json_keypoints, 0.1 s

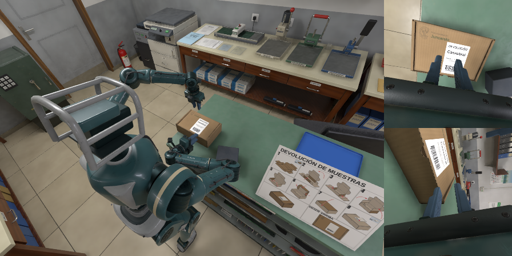R 411 -24 964, 97 -3 -26, 26 -1 97, 26. L 557 60 1053, 10 -2 -99, -4 -100 1, 25. Base. Camera -49 -433 1786, 47 44 -76, 58 -81 -10
{"right": {"points": [294.7, -20.1, 995.1, 404.6, -23.9, 941.7, 416.5, -24.3, 986.3]}, "left": {"points": [545.1, 61.5, 1172.8, 556.2, 37.0, 1053.7, 557.9, 82.4, 1053.1]}, "base": [0.0, 0.0, 0.000]}

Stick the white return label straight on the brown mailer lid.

{"right": {"points": [290.1, -48.6, 1029.3, 399.5, -52.7, 974.1, 412.4, -53.1, 1022.6]}, "left": {"points": [545.0, 61.7, 1172.5, 556.1, 37.2, 1053.4, 557.8, 82.6, 1052.9]}}
